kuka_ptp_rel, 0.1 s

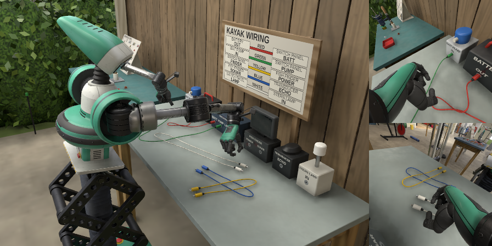R joints 98 11 -117 44 -82 111 16, 564 -237 47, 14 -35 -93, -93 -36 -1, 12, tips 17 28 106, 18 66 108, 6 43 74, -10 40 66, -21 39 59. L joints 122 66 -123 120 -124 85 -36, 510 315 109, 34 -16 -92, -20 -98 10, 13, tips 17 -27 106, 17 -67 108, 7 -43 74, -10 -40 66, -21 -39 60. Torso joints 232. Base. Camera -259 -1261 805, 43 80 -42, 88 -48 -1

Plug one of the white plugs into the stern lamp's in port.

R: PTP_REL {A1 -0.32, A2 -0.19, A3 -0.13, A4 -0.77, A5 -0.19, A6 -0.20, A7 -0.53}
R: GRIP(12.9)
L: GRIP(13.0)
